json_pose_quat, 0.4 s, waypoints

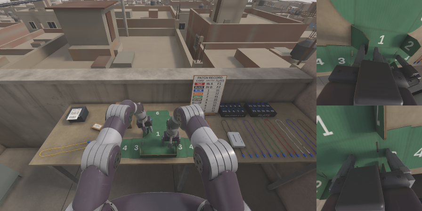R 491 -90 15, 1 0 -100, 1 -100 0, 94. L 569 60 64, -2 -26 -96, 2 -96 26, 28. Base. Camera 20 -1 833, 72 -1 -69, -1 -100 0
{"right": {"position": [0.491, -0.090, 0.015], "rotation": [0.000, -1.000, -0.003, -0.005], "gripper": 0.094}, "left": {"position": [0.569, 0.060, 0.064], "rotation": [0.132, 0.991, 0.011, -0.011], "gripper": 0.028}, "base": [0.000, 0.000, 0.000]}

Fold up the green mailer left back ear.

{"right": {"position": [0.490, -0.091, 0.002], "rotation": [0.001, -1.000, -0.007, -0.004]}, "left": {"position": [0.571, 0.041, 0.025], "rotation": [0.154, 0.988, 0.011, -0.012], "gripper": 0.025}}
